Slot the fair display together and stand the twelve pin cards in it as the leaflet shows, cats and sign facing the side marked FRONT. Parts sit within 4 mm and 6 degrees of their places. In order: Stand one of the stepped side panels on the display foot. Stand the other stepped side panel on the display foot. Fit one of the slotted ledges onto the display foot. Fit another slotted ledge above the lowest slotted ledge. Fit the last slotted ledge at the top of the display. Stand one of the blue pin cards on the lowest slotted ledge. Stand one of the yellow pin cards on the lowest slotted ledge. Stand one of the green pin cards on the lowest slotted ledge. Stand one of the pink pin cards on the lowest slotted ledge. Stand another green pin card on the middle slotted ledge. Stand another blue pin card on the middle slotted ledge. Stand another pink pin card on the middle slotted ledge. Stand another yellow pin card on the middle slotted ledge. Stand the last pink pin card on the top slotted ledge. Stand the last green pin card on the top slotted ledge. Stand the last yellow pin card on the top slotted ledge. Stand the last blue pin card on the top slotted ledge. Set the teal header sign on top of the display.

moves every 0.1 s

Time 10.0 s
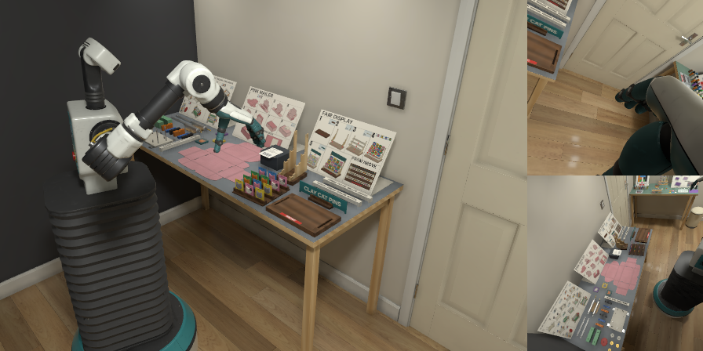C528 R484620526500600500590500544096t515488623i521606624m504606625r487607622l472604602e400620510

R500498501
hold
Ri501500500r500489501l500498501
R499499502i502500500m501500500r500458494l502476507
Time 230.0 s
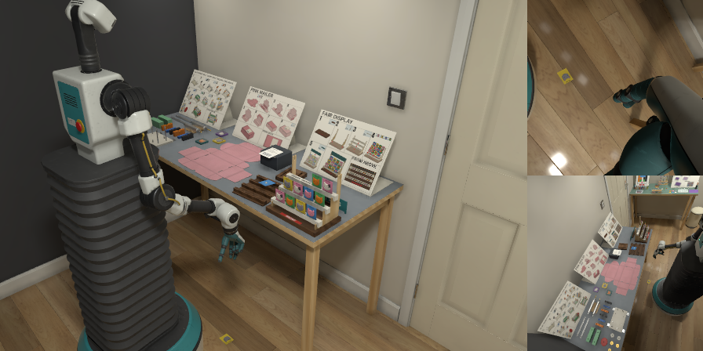C528 R463793619479588458538547579096t515488623i524604625m506606626r490541566l479539559e409694587

R498529505
R498515503
hold
hold
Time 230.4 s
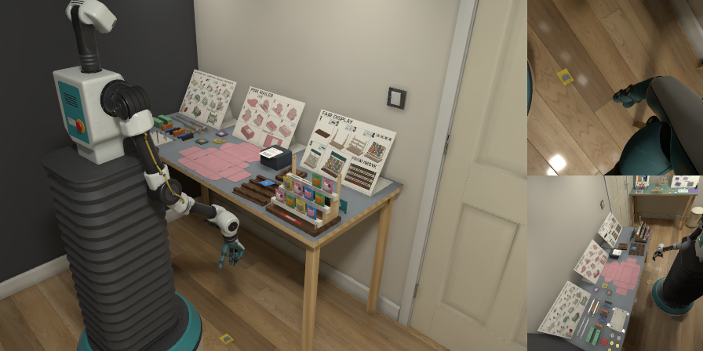C528 R463801621479588458538547580096t515488623i524604625m506606626r490541566l479539559e412694594

hold
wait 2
R500499500
hold
R501499500
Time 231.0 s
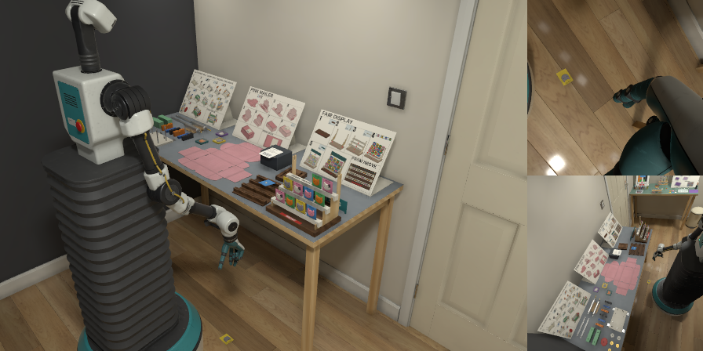C528 R463801621479588458539547580096t515488623i524604625m506606626r490541566l479539559e412694594

hold
hold
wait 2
R499500500
R499503500e501504500
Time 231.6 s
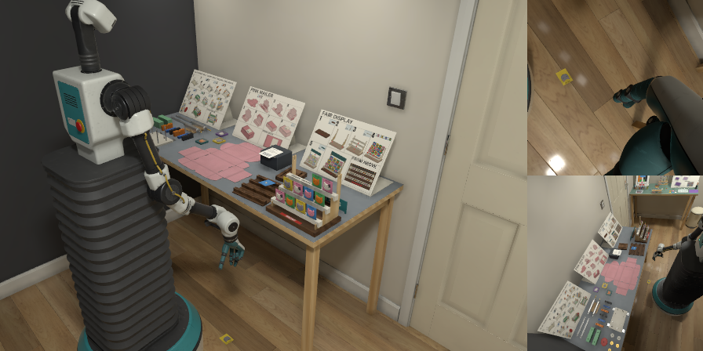C528 R463801621480588458539547580096t515488623i524604625m506606626r490541566l479539559e412694594

R499506500e501508500
R499510500e500513499
R499513500e500516499
R500517500e500520499
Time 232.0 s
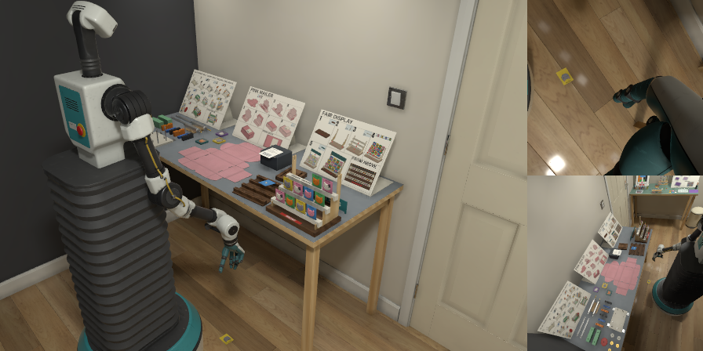C528 R463806620479588458539547580096t515488623i524604625m506606626r490541566l479539559e413698594

R500521500e501523500
R500524500e502524501
R499526500e503524504
R499525501e503523504
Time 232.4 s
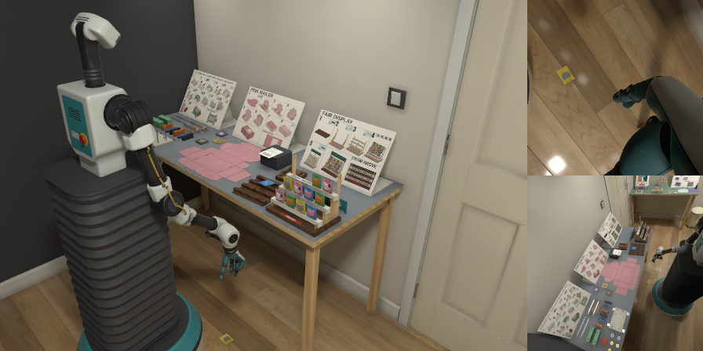C528 R463816620479588458539547579096t515488623i524604625m506606626r490541566l479539559e413706595

R499522501499500500500e501523501
R499521500e501524500
R499520500e499524497
R499520500e499524497
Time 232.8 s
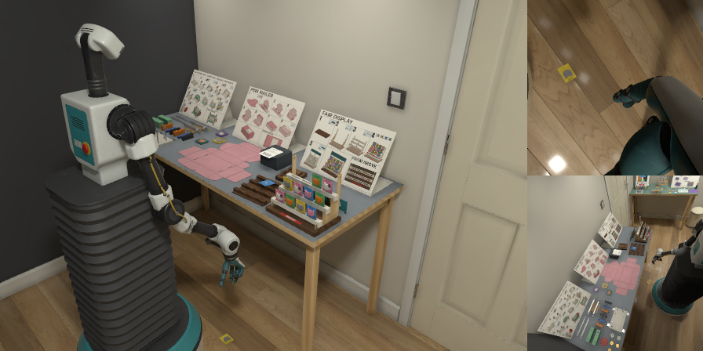C528 R462825620479588457539547579096t515488623i524604625m506606626r490541566l479539559e413715595

R500521500e500524498
R499523500e501524499
R500521500e500524498
R499522500e501524498
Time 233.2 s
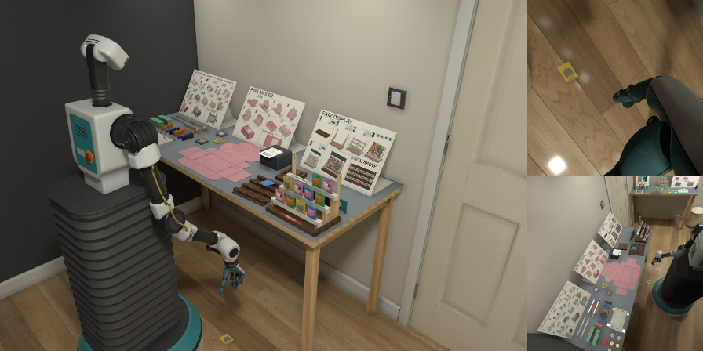C528 R462834620479588457539547579096t515488623i524604625m506606626r490541566l479539559e413725595

R499521499e500524498
R499521500e501524498
R500520500e500524498
R499521500e501524498
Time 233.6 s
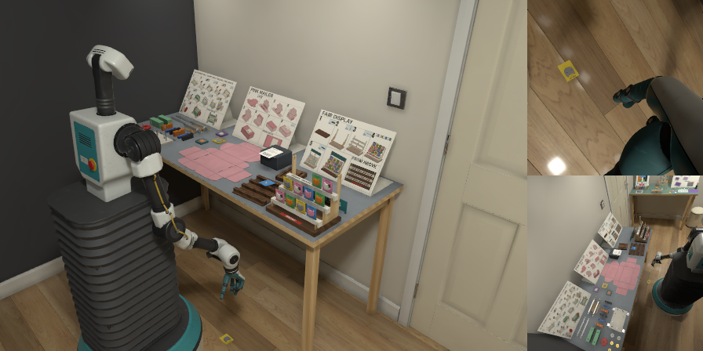C528 R462843620479588457539547579096t515488623i524604625m506606626r490541566l479539559e412734594

R499521499e501524498
R499521500e501524498
R499521499e501524498
R499522499500500501500e501524499
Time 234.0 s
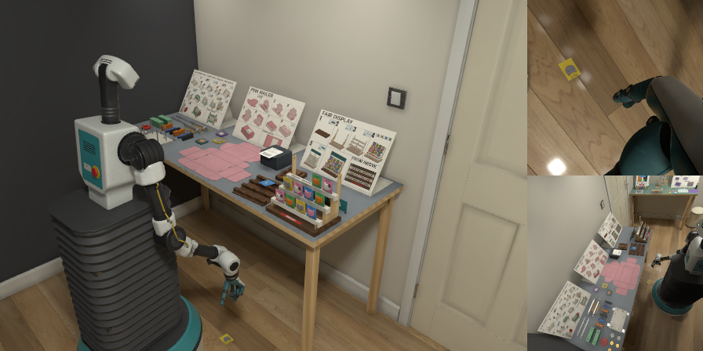C528 R462852620479588457539548579096t515488623i524604625m506606626r490541566l479539559e412743593

R499521499e501524498
R499521500e500525498
R499521500e499525497
R499523500e500526499
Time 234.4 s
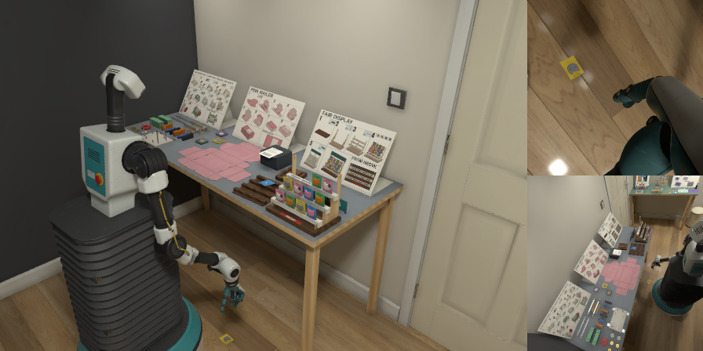C528 R462860620478588457538548579096t515488623i524604625m506606626r490541566l479539559e412753592

R499522500e500526498
R499521500e499526498
R499522500e500525498
R499522500e500525498
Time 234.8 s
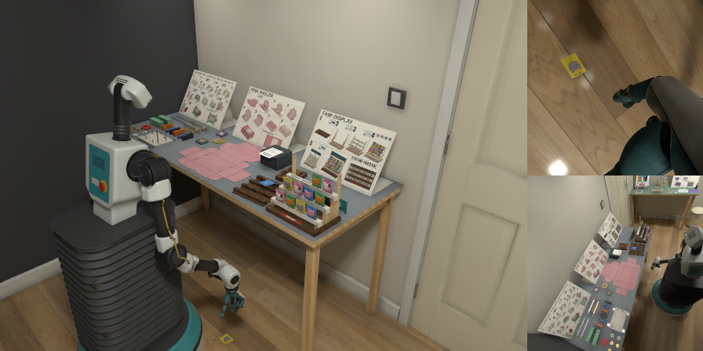C528 R462870619478588457538548579096t515488623i524604625m506606626r490541566l479539559e412762591

R500522500e500525498
R500522500e500526498
R499523499e500526497
R499521500e499526497
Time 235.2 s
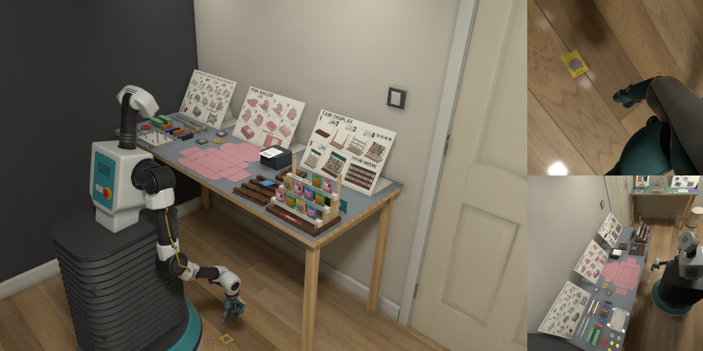C528 R462879620478588457538548579096t515488623i524604625m506606626r490541566l479539559e412772590

R499521499e499526496
R500521500e500526497
R500522500e500526497
R500520501e500526497
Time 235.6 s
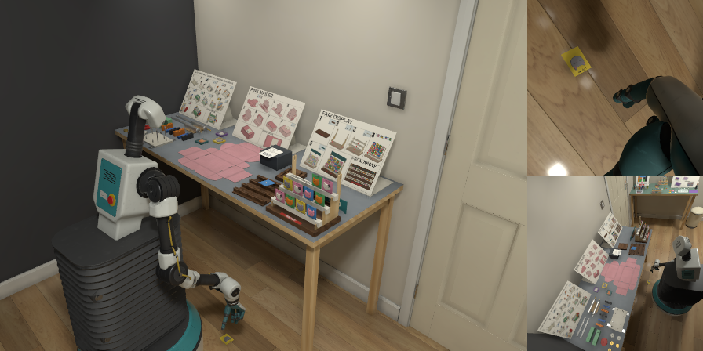C528 R462886620478588457538548579096t515488623i524604625m506606626r490541566l479539559e411782589

R500520500e500526496
R500521500e500526496
R500521500e500527496
R501519501500500499500e500526495
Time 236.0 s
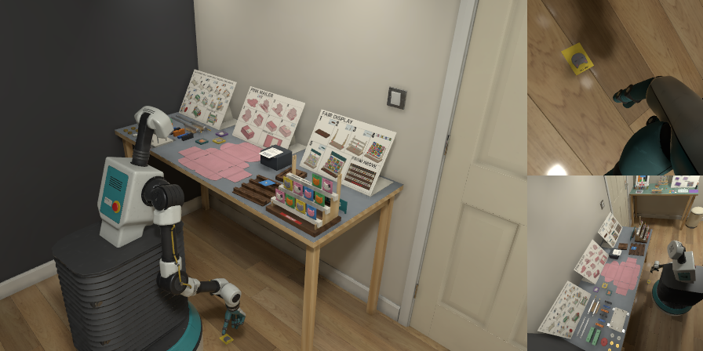C528 R462896620478588457538548579096t515488623i524604625m506606626r490541566l479539559e411792587

R501516501e499525493
R500513501e500521494
R500509501e501516496
R501504502e502508499
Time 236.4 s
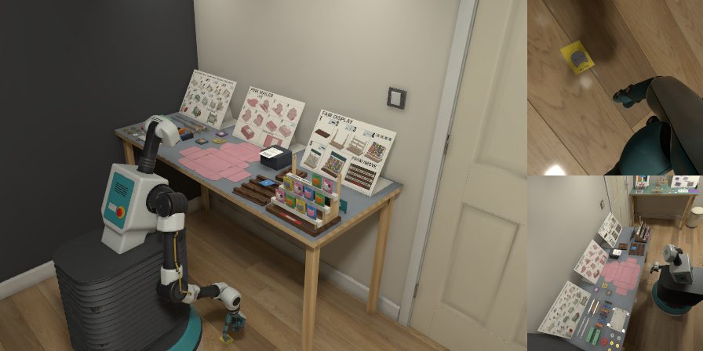C528 R462900620479588457538548579096t515488623i524604625m506606626r490541566l479539559e411800585

R501501502501500500500
hold
hold
hold
hold
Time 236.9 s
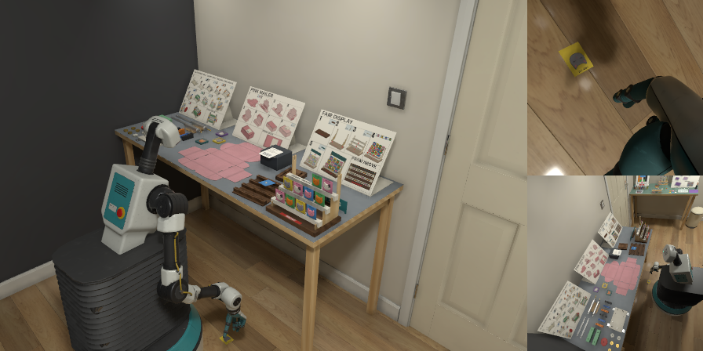C528 R463901621479588458538547580096t515488623i524604625m506606626r490541566l479539559e411801585

hold
R499501499
R498508497499500500500e500508499
R497517496e500517498
R496523496e500524496
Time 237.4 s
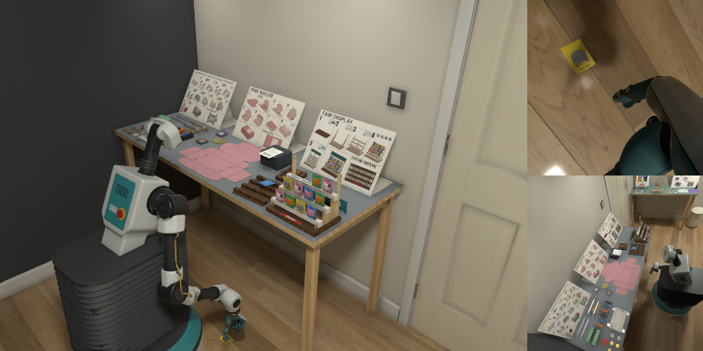C528 R462904620479588457538548579096t515488623i524604625m506606626r490541566l479539559e411804585

R500520500e501524495
R502512502e502519496
R503503504501500499500
R502497503
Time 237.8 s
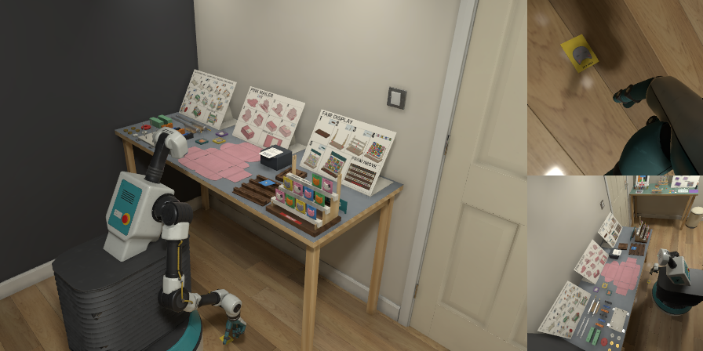C528 R463910620479588457538547579096t515488623i524604625m506606626r490541566l479539559e411811583

R500498501
hold
hold
hold
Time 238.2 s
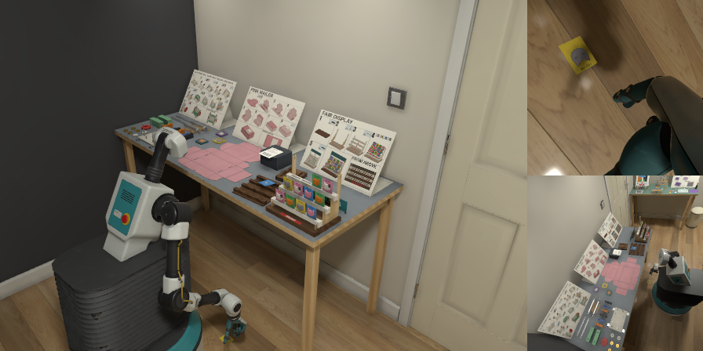C528 R463910621479588458539547579096t515488623i524604625m506606626r490541566l479539559e411811583

hold
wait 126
B500500506
B498501518
B497501532
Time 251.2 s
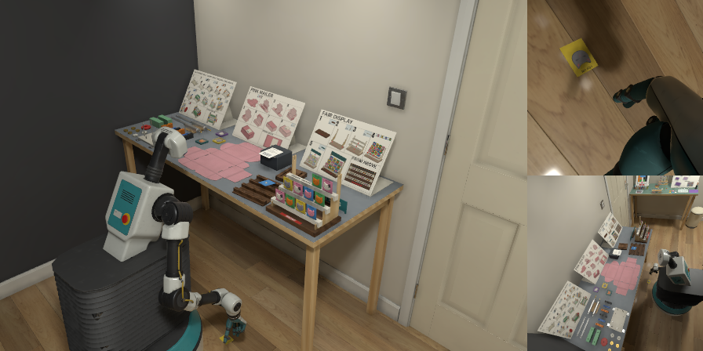C528 R463910623480588457537547580096t515488623i524604625m506606626r490541566l479539559e412811584

B496501545
R500498500 B495501558
B494502566
B493502573
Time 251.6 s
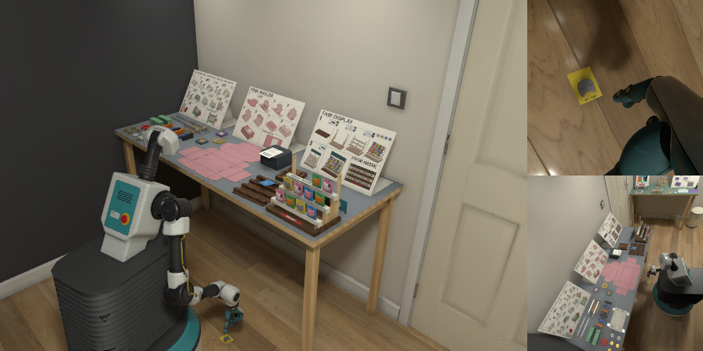C528 R459910638487588455524547585096t515488623i524604625m506606626r490541566l479539559e416811592

B493501575
B493501575
B494501570
B495502563
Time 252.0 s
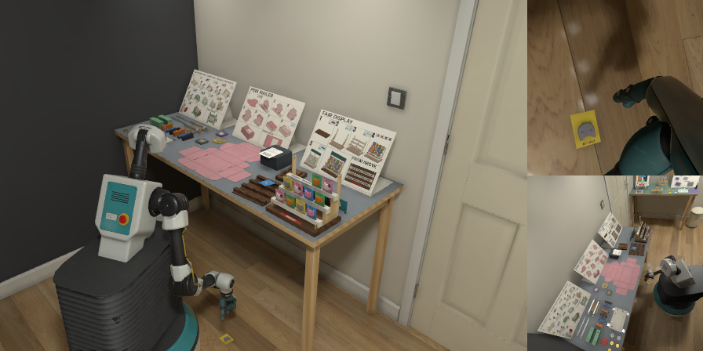C528 R451910658497588453505547588096t515488623i524604625m506606626r490541566l479539559e418811603

B496502554
B496501541
B497500527
B499500513
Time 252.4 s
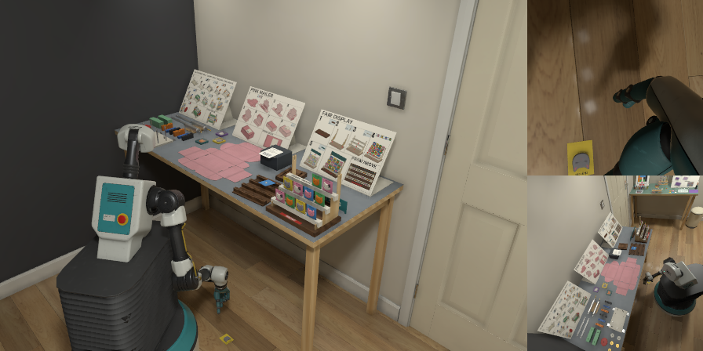C528 R444910669503588453493547588096t515488623i524604625m506606626r490541566l479539559e419811610

hold
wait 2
B500500500
hold
hold
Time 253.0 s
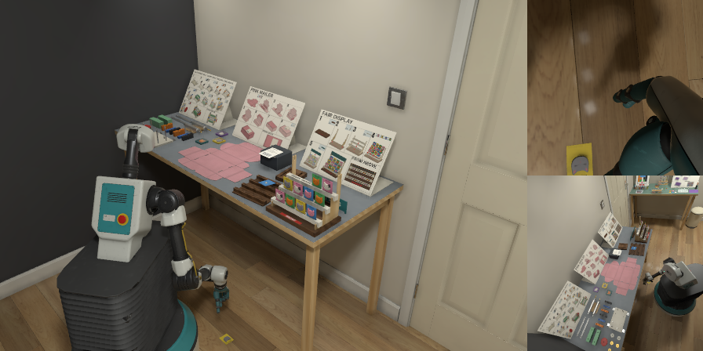C528 R444910669504588453493547588096t515488623i524604625m506606626r490541566l479539559e419811611

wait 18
R501499499500503500500t500502501i500501500m500498500
R502499498500507500500
R504500496500513499500
R506501495500517499500
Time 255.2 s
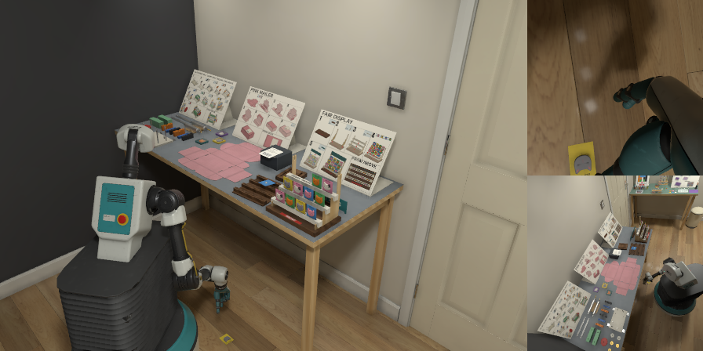C528 R445910669500588453501547588096t515489623i524604625m506604626r490541566l479539559e419811610

R507501494500520499500
R507501494501521499500
R507501494501521499500
R507501493501521499500
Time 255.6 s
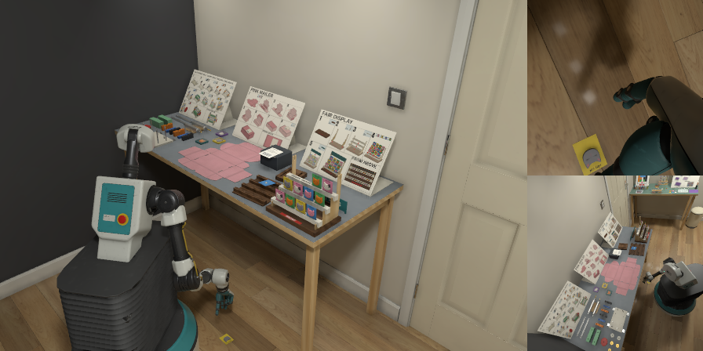C528 R447911666488589455525546585096t515490624i524604625m506604626r490541566l479539559e420810609

R507501493500521499500
R507502492500521499500
R507502493500521499500
R506501493501522499500
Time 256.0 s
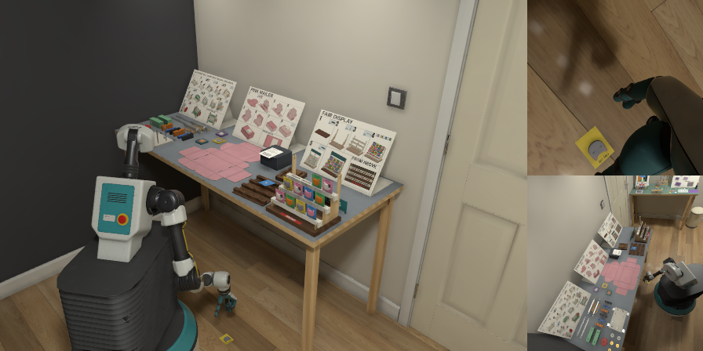C528 R449913664477589460548546575096t515490624i524604625m506604626r490541566l479539559e421809607

R506501494500522499500
R506502493500521499500
R506502493500521499500
R505502493501521499500
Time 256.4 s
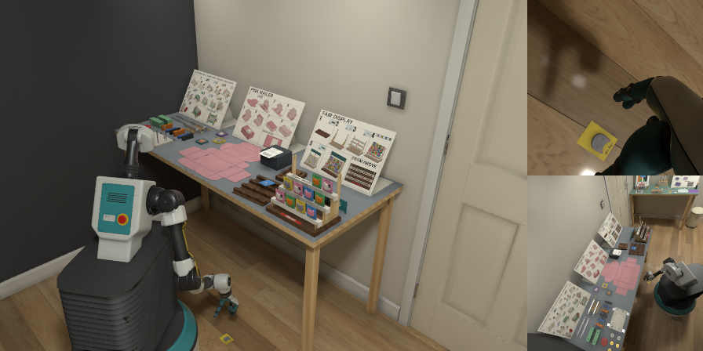C528 R451914662467589469568545558096t515490624i524604625m506604626r490541566l479539559e422808606

R504503493501521499500
R504503493500522499500
R503503493500522499500
R503503493500521499500
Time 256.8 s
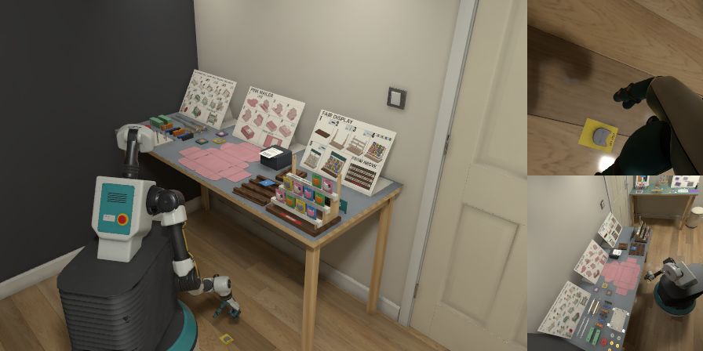C528 R453915660461590480582544536096t515490624i524604625m506604626r490541566l479539559e421808606

R503504493500521499500
R503504493500521499500
R502504493500521499500
R501504493501521499500
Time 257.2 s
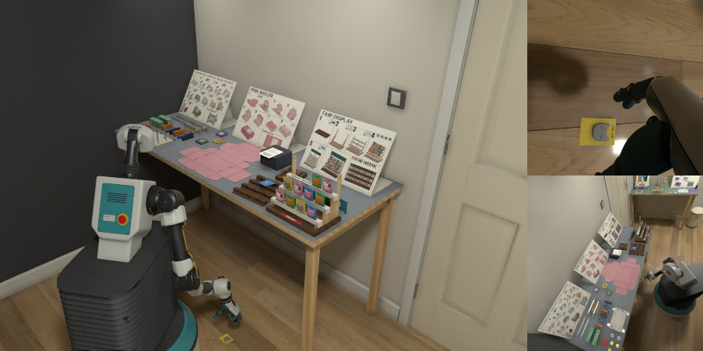C528 R454918657458590491589543512096t515490624i524604625m506604626r490541566l479539559e421809606

R501505494501522499500
R501505494500521499500
R500505494500521499500
R500505493500521499500
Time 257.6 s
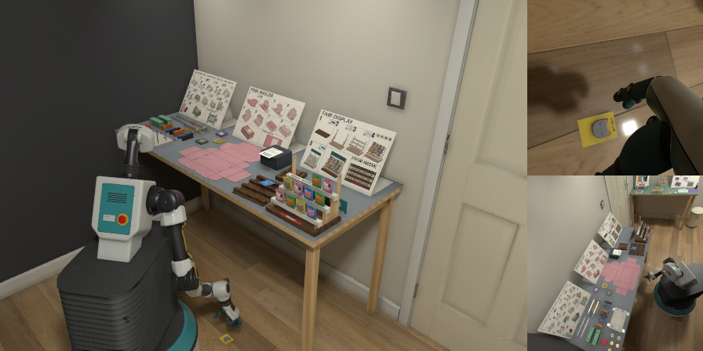C528 R454920655458591504590542486096t515490624i524604625m506604626r490541566l479539559e420809607

R500506493500522499500
R500506494500522499500
R499506494501521499500
R499505494501521499500
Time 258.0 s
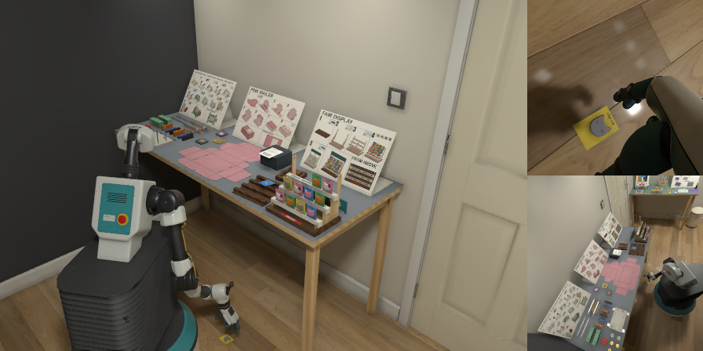C528 R454923653462591516582541461096t515490624i524604625m506604626r490541566l479539559e418810609

R499505494500521499500
R499505494500521499500
R498505494500520499500
R499505494500519499500
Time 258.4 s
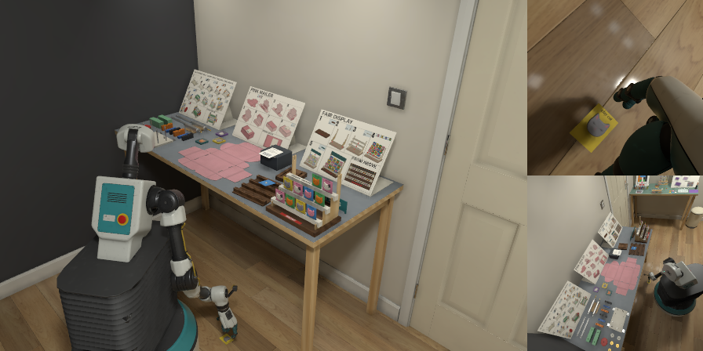C528 R454926651469591526569541440096t515490624i524604625m506604626r490541566l479539559e417811611

R499504495500515499500
R499502497500511500500
hold
R500499500500502500500
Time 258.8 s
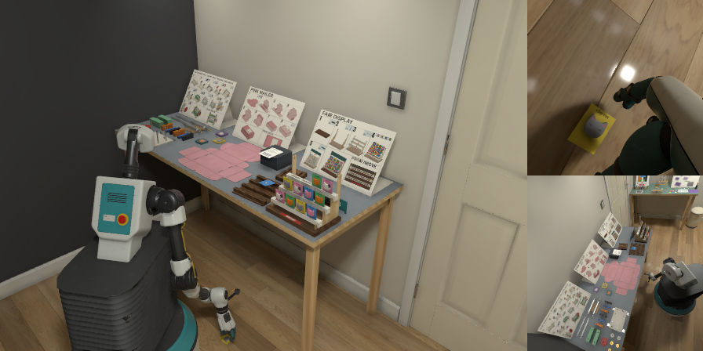C528 R454927650474591531559541430096t515490624i524604625m506604626r490541566l479539559e417812612

hold
hold
hold
R498504502499500499500t500498499i500501499m500502499
R497510505498500498500
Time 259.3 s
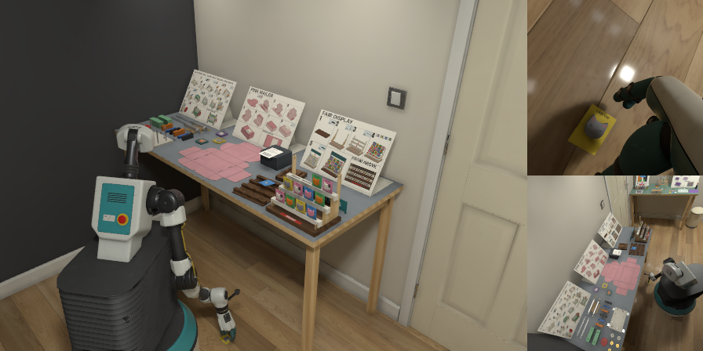C528 R454929651475592530559540429096t515488623i524604624m506605625r490541566l479539559e417812613

R496516507497500497500m500502500
R497517506496500496500i500501500
R497515505496500496500
R497512504497500497500
